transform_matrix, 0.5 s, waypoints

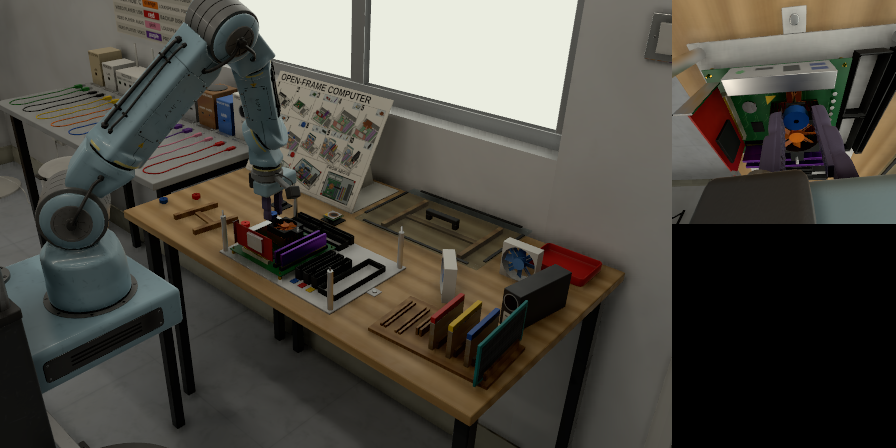R 484 -24 82, 0 0 -100, 99 12 0, 26. Base. Camera -375 -1028 742, 65 60 -46, 68 -73 0
matrix: -0.122 0.993 -0.003 0.484 0.993 0.122 -0.001 -0.024 -0.001 -0.003 -1.000 0.082; gripper: 0.026
base: 0.000 0.000 0.000

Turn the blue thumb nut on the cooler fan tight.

matrix: 0.863 0.506 0.002 0.489 0.506 -0.863 0.000 -0.013 0.002 0.001 -1.000 0.081; gripper: 0.017
